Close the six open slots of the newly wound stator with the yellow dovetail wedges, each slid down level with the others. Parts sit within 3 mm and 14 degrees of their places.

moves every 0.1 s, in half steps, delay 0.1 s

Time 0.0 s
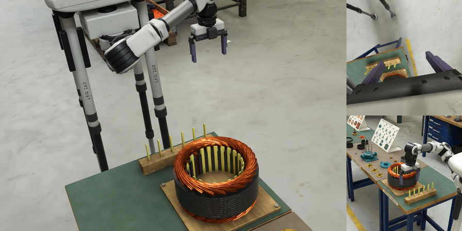C533 R511657586500600500593500537110e442625535

hold
B505500500
B518500500
B534500500
B543500500
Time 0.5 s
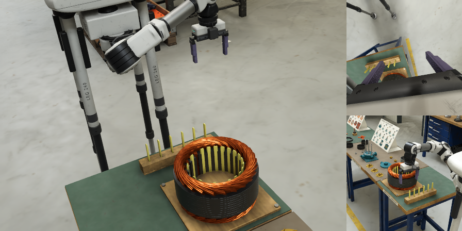C533 R513656582500600499593500537110e443625532

B540500500
B528500501
hold
hold
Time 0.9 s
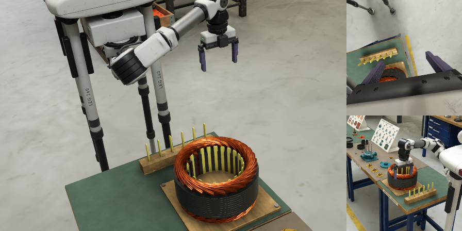C533 R519657567500600500593500537110e450625516

hold
hold
hold
hold
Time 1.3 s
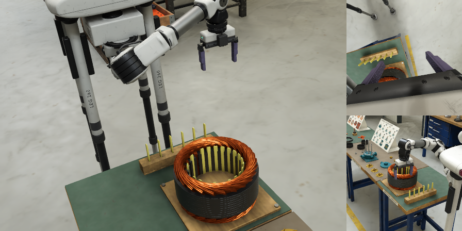C533 R519657568500600500593500537110e449625517

hold
R487508492500502500460
R471518479500506500460
R446532461500518500460
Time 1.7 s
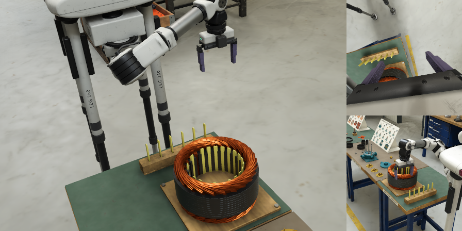C533 R516659566500600500594500535110e446627516

R424544447500534500500
R411550441500554500460
R409552438500568500460
R407554436500572500460
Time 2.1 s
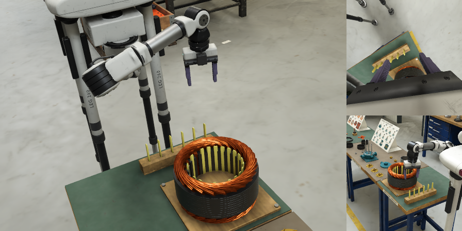C533 R500668555500600499600500505072e427631513

R407556436502574500460
R407554436502574502460
R407554436500574502473
R405554436500574500500
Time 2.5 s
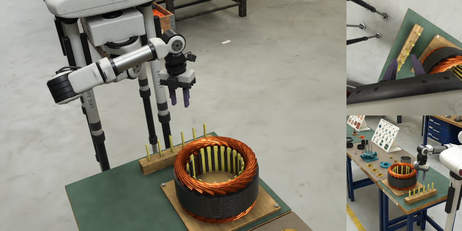C533 R477682539500600500583500444025e390640521

R407554436500572500500
R409552436500564502500
R413550439498552502500
R429540452498532500500
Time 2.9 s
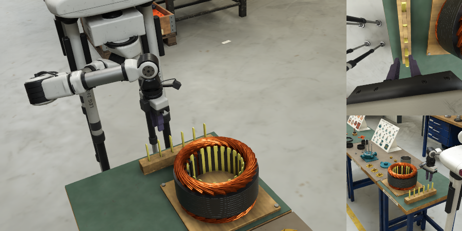C533 R457693526500600500547500412025e368648536

R449528465500514500500
R471514479500504502500
R488506490
hold
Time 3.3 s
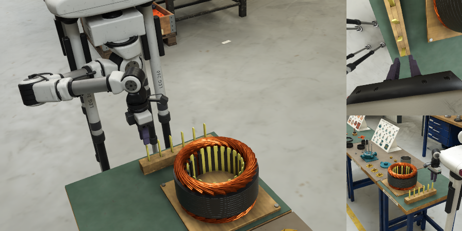C533 R449697521500600500541500409025e362651541

hold
hold
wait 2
R500510502
R499520504498498500500
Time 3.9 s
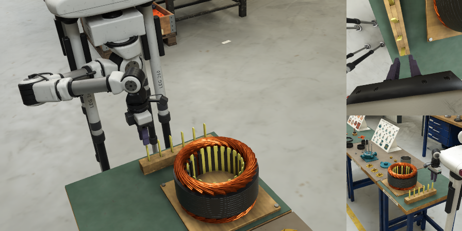C533 R449698521500600500541500409025e362651541

R499526504
R500524502
R500518500
hold
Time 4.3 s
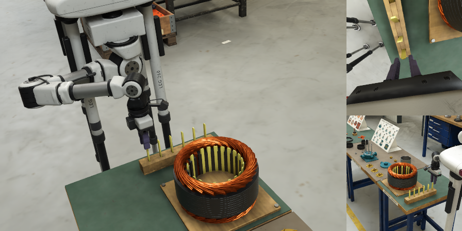C533 R449703521500600499542499409025e362654542

R500502500
hold
hold
R500500500500500498476
hold
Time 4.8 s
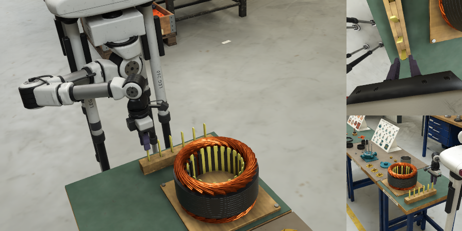C533 R449703521500600499542499409025e362654542

hold
hold
hold
hold
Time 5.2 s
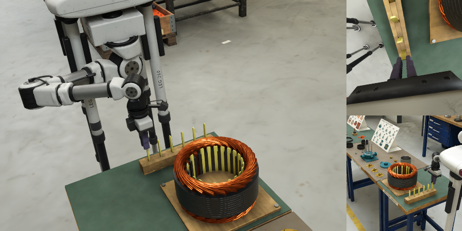C533 R449703521501600499542499409012e361654542

R500492500
R500478500
R500452500
R502422498
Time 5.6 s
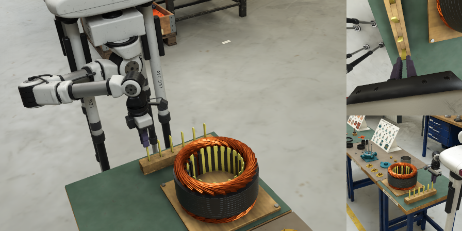C533 R449700521501600499542499409012e361653542

R512404490502484502500e520432491
R530404481502456502500e536424480
R545418473500436500500e548440467
R552434470500424500500e552448466
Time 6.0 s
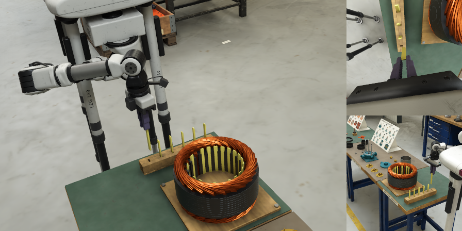C533 R454680518500600500560500420012e366640540

R554444466500418500500e558470457
R559452463498416500500e563490450
R561458462498416500500e563476460
R563464462500416500500e567478462
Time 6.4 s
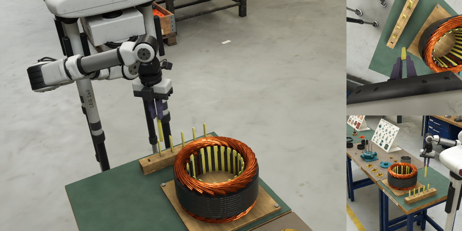C533 R468667510500600500598500478012e382632529

R565468460500416500500e572496457
R566474458498416500500e575494462
R570482457498420500500e574484472
R574492456498426500500e580494469
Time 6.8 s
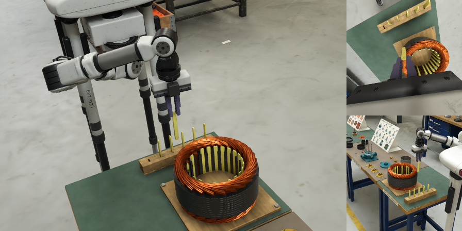C533 R480661502500600500594500533012e394630522

R566508458498444500500e570508471
R545524471498470500500e544516479
R523528486498488500500
R509518495
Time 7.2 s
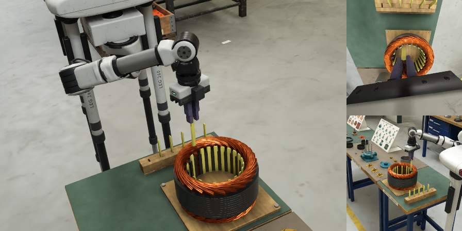C533 R492663494500600500578500563012e408631516

R502508498
hold
hold
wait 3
R499516504502500500500
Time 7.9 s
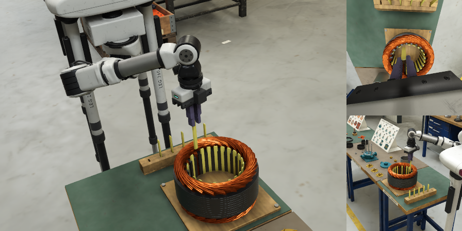C533 R493665494500600500577500564012e409632515

R499530506
R499538504502500500500
R500538502
R500538500
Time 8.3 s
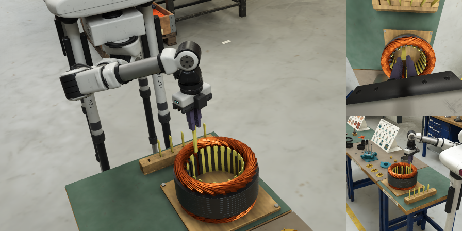C533 R493672495500600501577500564012e408636514

R500540500
R500554500
R500568502
R500564502
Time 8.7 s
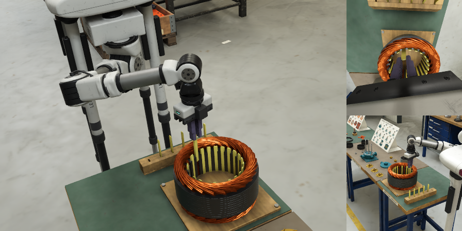C533 R493682495500600501577499563012e406642513

R500552502
R500532500
R500514500
R500504500
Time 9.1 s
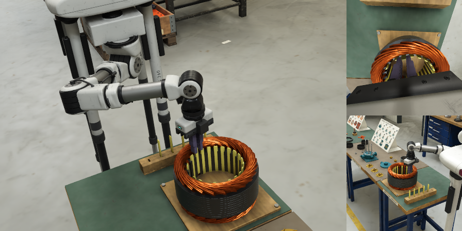C533 R493692495500600501577499564012e406646513

hold
hold
R500500500500500500512
hold
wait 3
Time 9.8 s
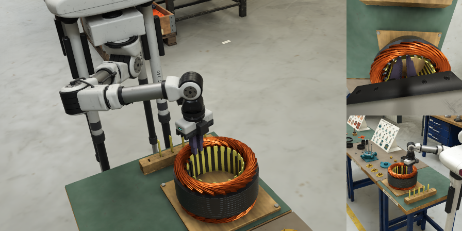C533 R493692495500600501577499563023e406646513

hold
hold
hold
R500484502
